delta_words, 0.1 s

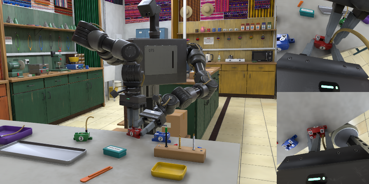R -28 299 1099, 0 100 1, -72 -1 69, 17. L -9 329 1090, -68 40 -62, -68 0 74, 54. Camera 347, 0 15 99, 100 2 0

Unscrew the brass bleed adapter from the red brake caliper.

R right 1 up 1 cw 26 L right 0 close 10
